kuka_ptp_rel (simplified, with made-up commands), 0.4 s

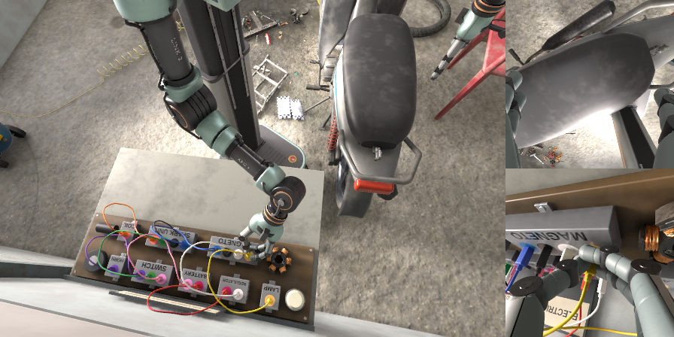R joints -2 7 80 -34 -83 -14, 385 -437 60, -5 -65 -75, 94 24 -26, 0, tips 0 -7 144, 12 -2 142, -12 12 147. L joints 19 16 94 16 -112 91, 501 327 220, 0 0 -100, 0 -100 0, 126, tips 0 75 145, 12 -74 147, -12 -74 147. Torso joints 917. Base. Camera 501 -447 844, -32 24 -91, 76 64 -10

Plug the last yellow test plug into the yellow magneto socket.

R: PTP_REL {A1 0.15, A2 -0.15, A3 0.49, A4 -0.11, A5 -0.54, A6 -0.36}
R: SET_thumb({thumb_x 0.0, thumb_y -11.4, thumb_z 6.1})
R: SET_index({index_x 0.0, index_y 2.3, index_z 1.6})
R: SET_middle({middle_x 0.0, middle_y 14.8, middle_z 8.3})
L: PTP_REL {A1 0.05, A2 -0.01, A3 -0.06, A4 -0.01, A5 -0.01, A6 -0.02}
